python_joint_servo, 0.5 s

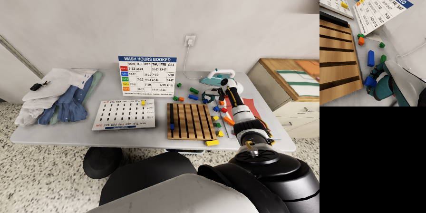R joints 23 47 62 72 -67 -54, 477 -536 770, 0 0 -100, 88 47 0, 19, tips 15 29 124, 23 62 125, 7 63 126, -10 40 61, -21 39 55. Torso joints 328. Base. Head -17 52. Camera 86 -28 1419, 55 -18 -81, -30 -95 1
arm.servo_j([0.407, 0.816, 1.087, 1.255, -1.165, -0.935])
arm.gripper.move(0.019)
arm.move_thumb(0.015, 0.029, 0.124)
arm.move_index(0.023, 0.062, 0.125)
arm.move_middle(0.007, 0.063, 0.126)
arm.move_ring(-0.010, 0.040, 0.061)
arm.move_little(-0.021, 0.039, 0.055)
torso.move(0.328)
base.move(0.000, 0.000, 0.000)
head.move(-0.302, 0.901)

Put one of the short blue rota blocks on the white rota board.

arm.servo_j([0.304, 0.872, 1.408, 1.270, -1.211, -0.755])
arm.gripper.move(0.004)
arm.move_thumb(0.017, 0.046, 0.119)
arm.move_index(0.022, 0.054, 0.123)
arm.move_middle(0.006, 0.054, 0.122)
arm.move_ring(-0.010, 0.041, 0.058)
arm.move_little(-0.021, 0.040, 0.053)
head.move(-0.300, 0.899)
